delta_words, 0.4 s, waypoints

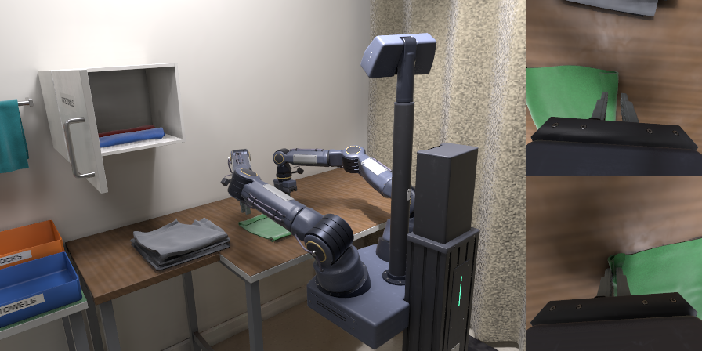R 70 647 1691, 5 100 -8, 57 -9 -82, 7. L -106 606 1559, 3 100 -4, -59 5 81, 23. Base. Camera 665, -2 28 96, 100 6 0

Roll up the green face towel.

R down 2 tipaway 0 close 1 L left 2 down 12 tipnear 1 ccw 1 B500500500
